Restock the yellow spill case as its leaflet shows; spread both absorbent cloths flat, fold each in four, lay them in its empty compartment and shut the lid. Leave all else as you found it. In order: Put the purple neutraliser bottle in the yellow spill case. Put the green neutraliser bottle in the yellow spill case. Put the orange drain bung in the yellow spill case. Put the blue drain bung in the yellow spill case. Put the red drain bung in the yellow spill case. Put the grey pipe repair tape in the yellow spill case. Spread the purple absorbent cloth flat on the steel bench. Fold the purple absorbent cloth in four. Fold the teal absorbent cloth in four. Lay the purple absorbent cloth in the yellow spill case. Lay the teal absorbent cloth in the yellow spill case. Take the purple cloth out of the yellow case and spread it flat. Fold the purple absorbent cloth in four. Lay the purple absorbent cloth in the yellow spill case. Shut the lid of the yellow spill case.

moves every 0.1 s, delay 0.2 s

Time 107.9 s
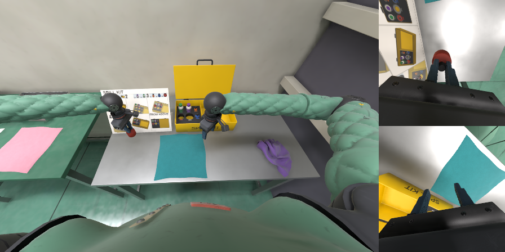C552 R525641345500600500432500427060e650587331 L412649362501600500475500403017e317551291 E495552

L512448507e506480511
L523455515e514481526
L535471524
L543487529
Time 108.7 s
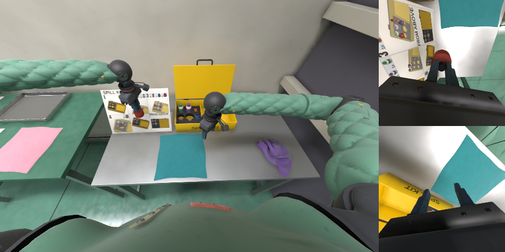C553 R525642345500600500432500427060e650588331 L438625380500600499475499403017e331541312 E495552

L546498531e543503546
L545498530501500500500e544503543
L546499531e544504540
L545498531e546506538
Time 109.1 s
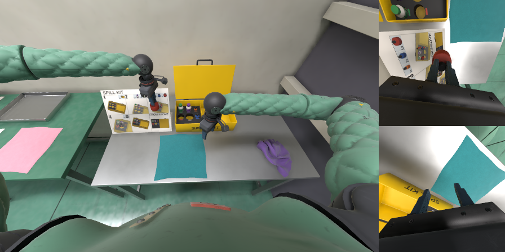C552 R525642344500600500432500427060e650587331 L455625391500600499475499403017e348540331 E495552

L545499531e546506535
L544500530e548505533
L539507526e545511529
L531515520
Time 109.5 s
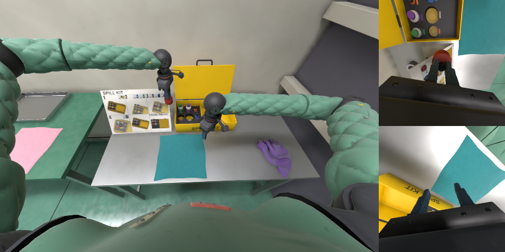C553 R525642344500600500432500427060e650587331 L477626406500600499475499403017e367540344 E495552

L519523513
L509529506
L502532502
L499532500
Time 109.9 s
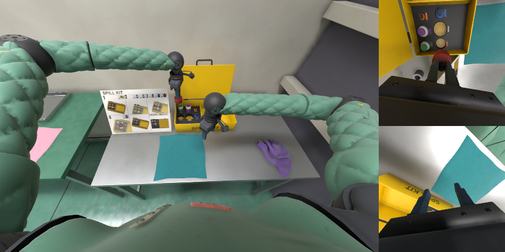C553 R525642344500600500432500427060e649587331 L484635411500600499475499403017e377547350 E495552

L499533498
L499533498
L499531499e510521504
L499532499e512520505
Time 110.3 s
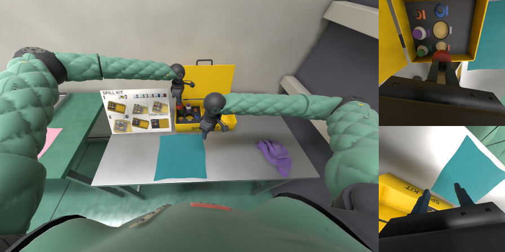C553 R525642344500600500432500427060e649587331 L485652411500600500475500403017e380555351 E495552

L499531499
L499528498
L499514499
hold
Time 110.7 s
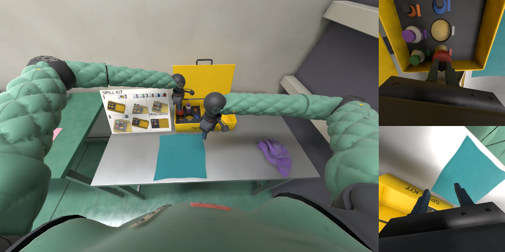C553 R525641344500600500432500427060e649587331 L485663411500600500475500403017e382561352 E495552

hold
hold
hold
hold
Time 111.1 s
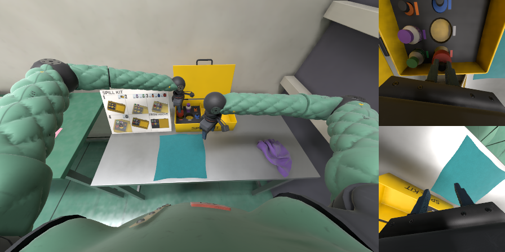C553 R525641344500600500432500427060e649587331 L485665411500600500475500403017e382562352 E495552

L498499499
L497498498
L498498498
hold
hold
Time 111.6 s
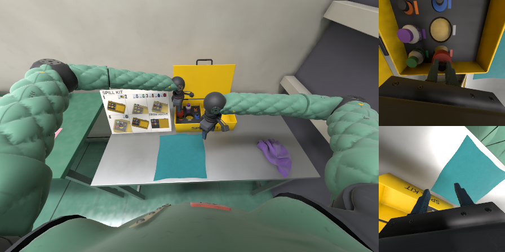C553 R525641344500600500432500427060e649587331 L484665411500600500475500403017e382562352 E495552

L500502499
L501506499
L502508499
L502507499
hold
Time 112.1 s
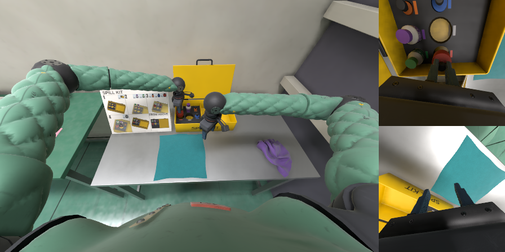C553 R525641344500600500432500427060e649587331 L485667411500600500475500403017e383564352 E495552

hold
hold
hold
L499501500
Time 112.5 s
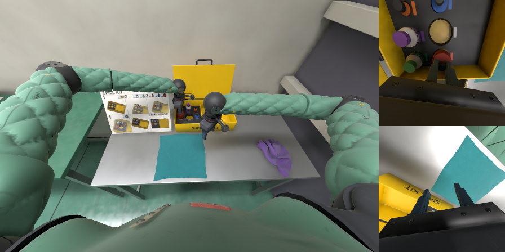C553 R525641344500600500432500427060e649587331 L485668411500600500475500403017e383565352 E495552

L499503500
L500505499
L500506499
L499509499
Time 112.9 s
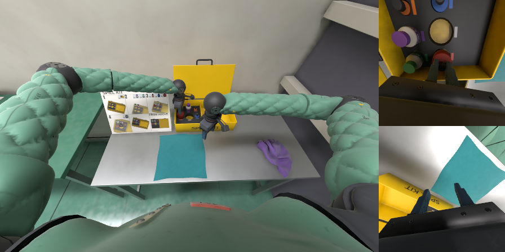C553 R525641344500600500432500427060e649587331 L485670411500600500475500403017e384565353 E495552

L499511499
L499512499
L499511499
L499507499
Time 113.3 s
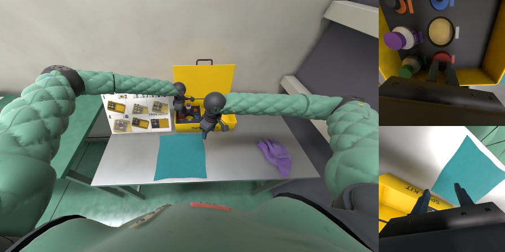C553 R525641344500600500432500427060e649587331 L485675411500600500475500403017e385569353 E495552

hold
hold
L500498498500500500514
L500498498500500500511
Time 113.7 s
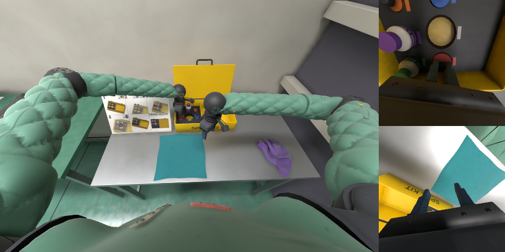C553 R525641344500600500432500427060e649587331 L485678411500600500475500403017e385570353 E495552

hold
L499499499
L499496499
L499482499
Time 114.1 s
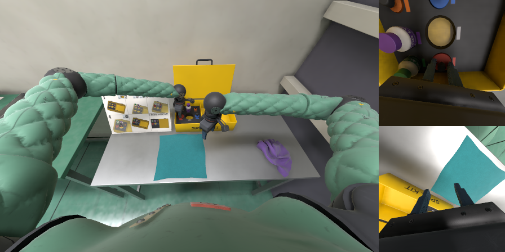C553 R525641344500600500432500427060e649587331 L485677411500600500475500403028e385570353 E495552

L499466499
L499453499e497477501
L499446499e497473501
L499441499e496472500
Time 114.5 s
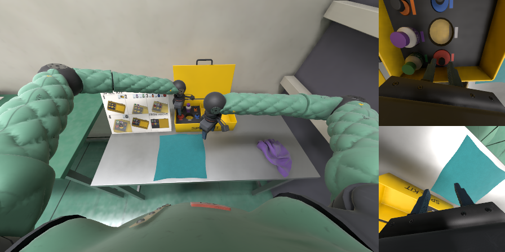C553 R525642344500600500432500427060e649588330 L485663411500600500475500403028e383564352 E495552

L499443498e496475499
Re499499501 L499440500e498474499
L499443499e499474499
L499443499
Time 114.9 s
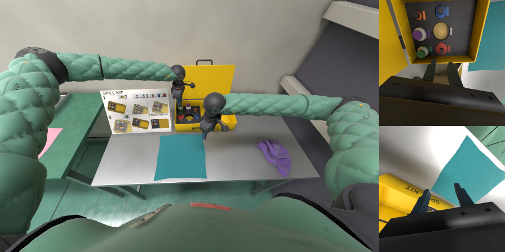C553 R525642344500600500432500427060e649587331 L485639411500600500475500403028e379550351 E495552

L498442500500500500504
L493445504500501500500
L486452508499504499511
L476466515499510498500
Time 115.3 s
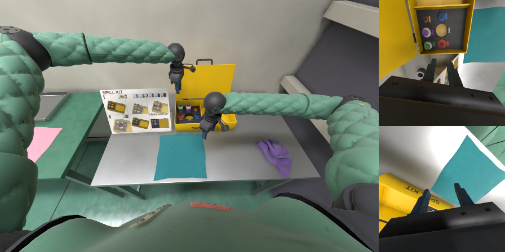C553 R525641344500600500432500427060e649587331 L484617412500600500475500403029e376537349 E495552

L468481521498516498509
L462493525498518498500
L457497528498519497510e493511498
L456499529498519497500e494511498
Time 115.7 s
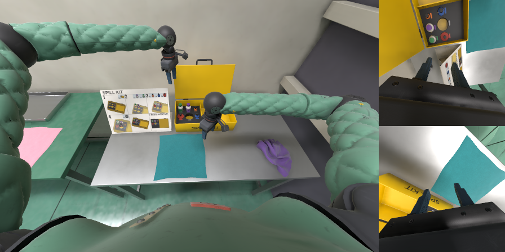C553 R525641344500600500432500427060e649587331 L470608423503600497453499412057e371536346 E495552

L457499528498519497510e498510500
L456499529498520498500
L458498528498519498509
L457498529498519497500
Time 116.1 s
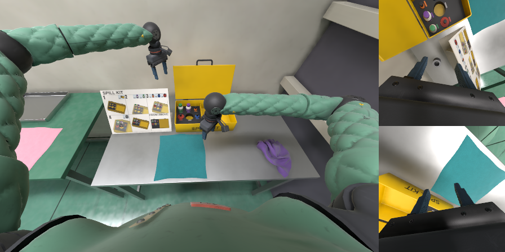C553 R525642344500600500432500427060e650587331 L455609434506600492432498426068e367539344 E495552

L458500527499519497507
L462505524499517498500
L469510520499514498500
L481519512500508499500
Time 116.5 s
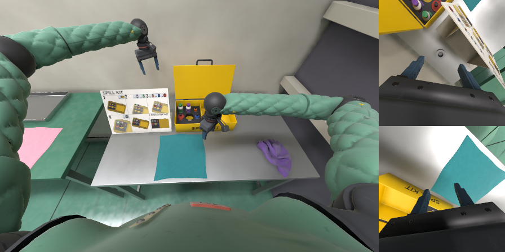C553 R525642344500600500432500427060e650587330 L438610447507599488415500447084e367543344 E495552

L492526504500503500500
L498519500
hold
hold
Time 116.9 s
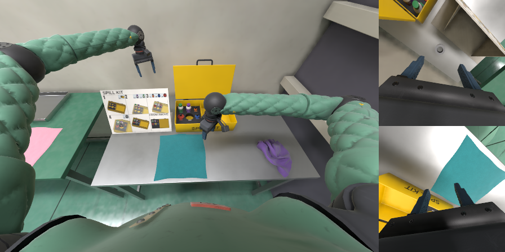C553 R525642344500600500432500427060e650587330 L433618450507599486411500454084e369549345 E495552

hold
hold
Le511500506
L500499499e513490507
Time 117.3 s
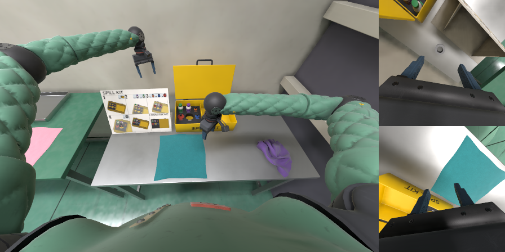C553 R525642344500600500432500427060e650587330 L432618450507599486411500454084e369549345 E495552

Le516481509
Le517477508
Le519475508
L500498498e520477508
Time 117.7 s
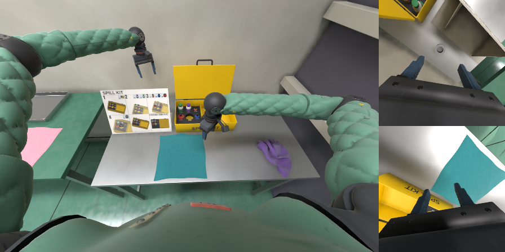C553 R525642344500600500432500427060e650587330 L433619450507599486411500454084e371539346 E495552

Le521479508
Le523481509
Le525481509
Le526482509
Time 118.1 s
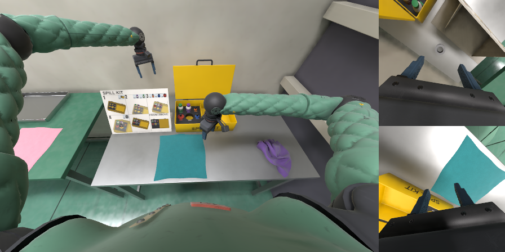C553 R525642344500600500432500427060e650587330 L433619450507599486411500454084e375527347 E495552

Le526484509
Le524490509
hold
hold
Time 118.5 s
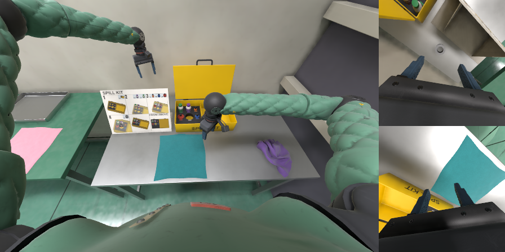C553 R525642344500600500432500427060e650587330 L433619450507599487411500454084e382516347 E495552

hold
L498512499e501527507
L499526499e496544509
L498541498e494558510
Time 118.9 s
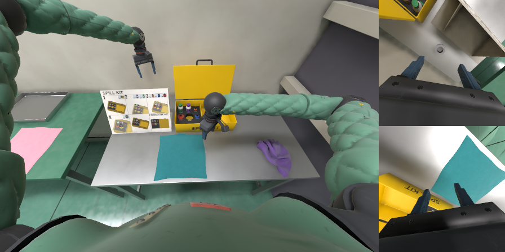C553 R525642344500600500432500427060e649587331 L432622451507599487411500454084e382517348 E495552

L499544499e498557509
L499549498
L500547499501500500500
L500546498
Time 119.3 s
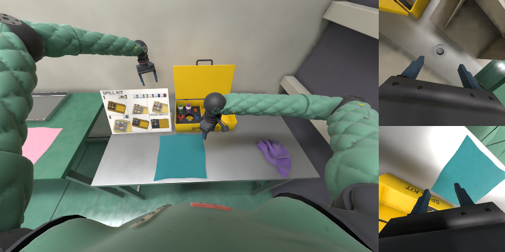C553 R525642344500600500432500427060e650587330 L433642450507599486411500454084e379537350 E495552

L500546498
L499546499e520540511
L499543500e522536510
L499537501
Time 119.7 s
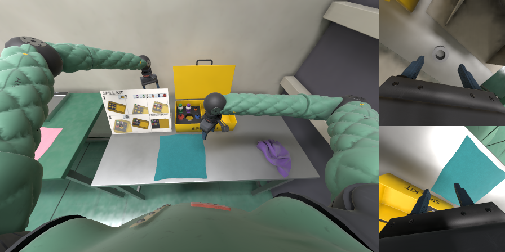C553 R525642344500600500432500427060e650587330 L432662451507599487411500454084e382549352 E495552

L499528501
L499513500
hold
hold
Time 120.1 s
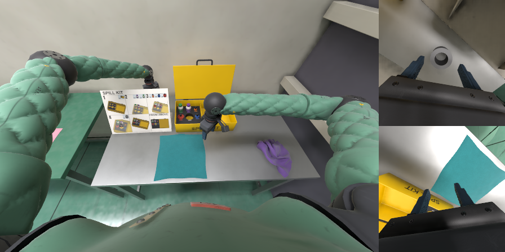C553 R525642344500600500432500427060e650587330 L432672451507599487411500454084e385557353 E495552

L499498498
hold
L499504499
L500511498
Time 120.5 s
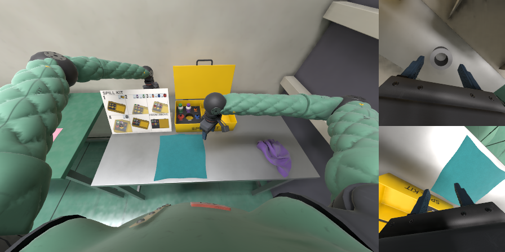C553 R525642344500600500432500427060e650587330 L432672451507599487411500454084e385557354 E495552

L501517497
L501519497
L500515497
L499507498
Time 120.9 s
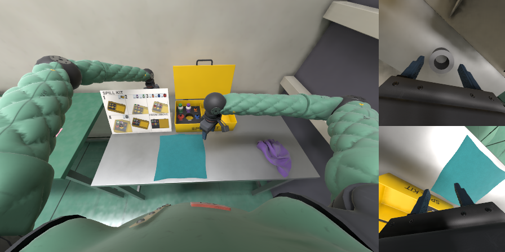C553 R525642344500600500432500427060e650587330 L433680450507599487411500454084e387562354 E495552

hold
hold
L499498498500500500466
L499498499
hold
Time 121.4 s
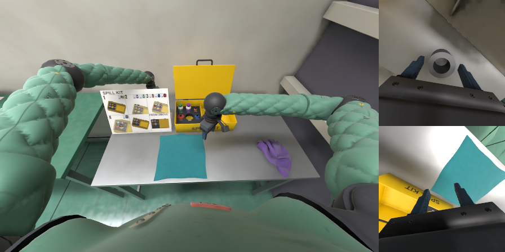C553 R525642344500600500432500427060e650587330 L433681450507599487411500454084e387563354 E495552

hold
hold
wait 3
L499485499
L498471500
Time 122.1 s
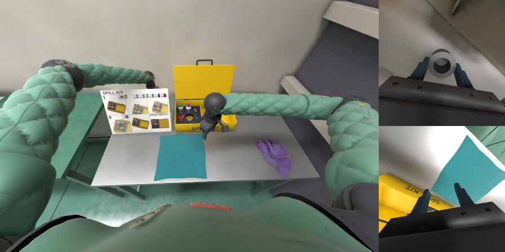C553 R525642344500600500432500427060e650587330 L433681451507599487411500454060e387563354 E495552

L498462500e503484502
L500462497e502485501
L501455497e500482500
L500449498e499481499
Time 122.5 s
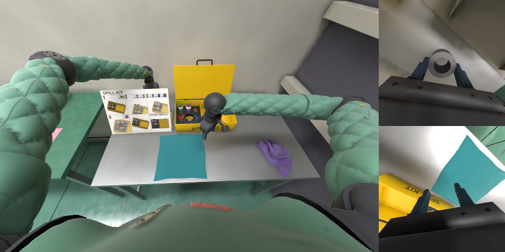C553 R525642344500600500432500427060e650587330 L433668451507599487411500454060e384554353 E495552

L499444499e500478499
L499443499e501478499
L499439499e502475499
L499442498
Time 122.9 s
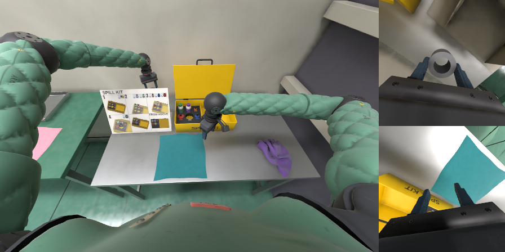C553 R525642344500600500432500427060e650587330 L433645450507599487411500454060e379540350 E495552

L499440499
L501442498
L506445495e507480499
L513451491e509479499
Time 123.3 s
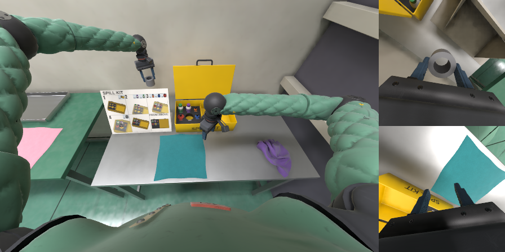C553 R525642344500600500432500427060e650587330 L433622450507599487411500454060e376527347 E495552

L528466483500498500500
L542484475500496500500
L548495472500495500500
L549498472500496500500e519494508
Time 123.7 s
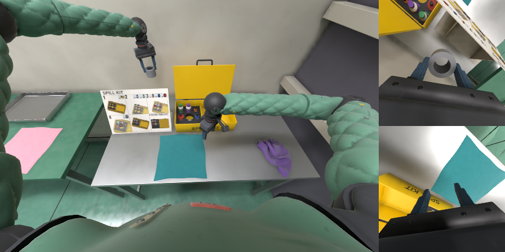C553 R525642344500600500432500427060e650587331 L444607444507599488413500451060e377517345 E495552

L550499471500496500500
L550498471500496500500
L549499471500496499500
L548498471500496499500e523498510
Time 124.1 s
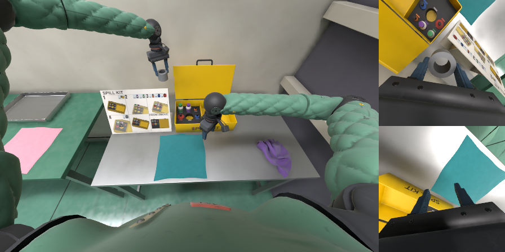C553 R525642344500600500432500427060e650587330 L465607432507599488416500446060e382511346 E495552

L548498472500495499500e527496511
L550498471500495500500e529497511
L547503472499496500500e529502512
L542508475500496499500e528505512
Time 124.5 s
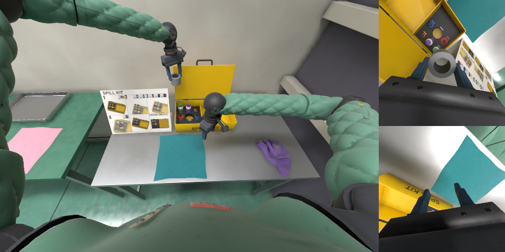C553 R525642344500600500432500427060e649587331 L489608418508599489420500439060e391507348 E495552

L530517482500497499500e523511512
L518525488e518519513
L508530493e514523513
L502532497
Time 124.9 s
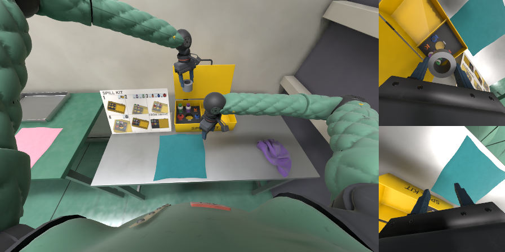C553 R525642344500600500432500427060e649587331 L501617411509599489422500437060e399508351 E495552

L499532499
L499533498
L500532498
L500533498e512526510
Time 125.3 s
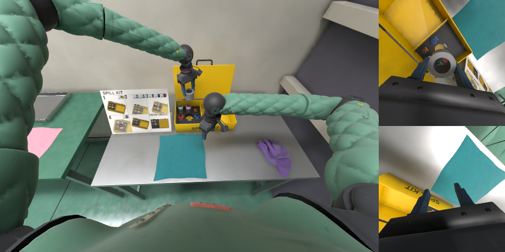C553 R525642344500600500432500427060e649587331 L501629411510599488422500437060e401516354 E495552

L499533499e513526510
L499533499
L498533499
L498533499
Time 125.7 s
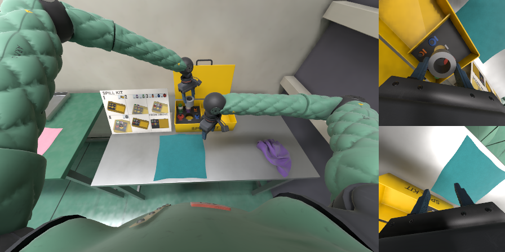C553 R525642344500600500432500427060e649587331 L501645411510599488422500437060e404524357 E495552

L499532499
L500533498e512529507
L500531499e514528507
L499528499e507532505
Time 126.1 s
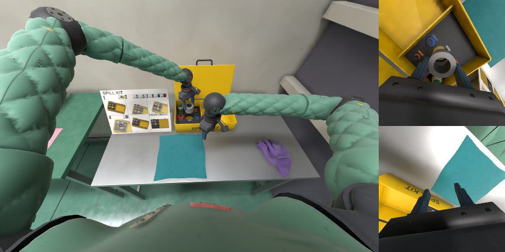C553 R525642344500600500432500427060e649587331 L501659411510599488422500437060e407534359 E495552

L499517499e501529503
hold
hold
hold
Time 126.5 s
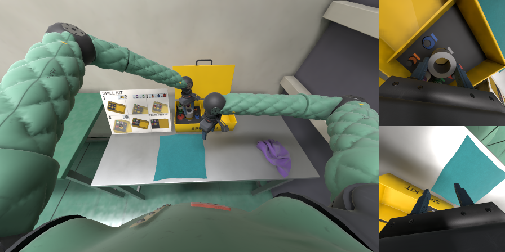C553 R525642344500600500432500427060e649587331 L501668411510599489422500437060e407541360 E495552

hold
hold
L499504499
L499510499
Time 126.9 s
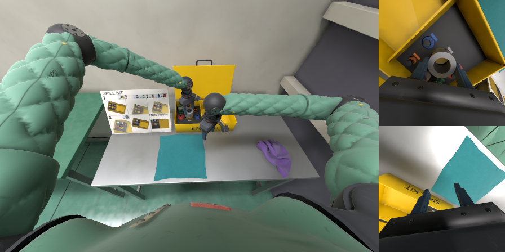C553 R525642344500600500432500427060e649587331 L501668411510599489422500437060e407541360 E495552

L499512499
L499509499
L499510499
L500512499
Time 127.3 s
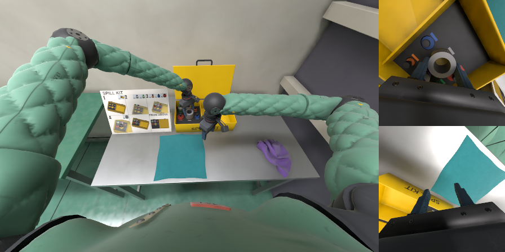C553 R525642344500600500432500427060e649587331 L501673411510599489422500437060e408544361 E495552

L500515499
L499516498
L499510498
L499502499
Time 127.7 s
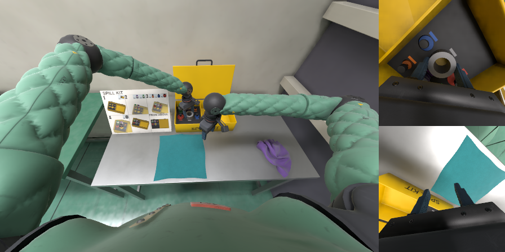C553 R525642344500600500432500427060e649587331 L501680411510599489422500437060e409549361 E495552

hold
hold
L499498499500500500514
L499499499500500500512
hold
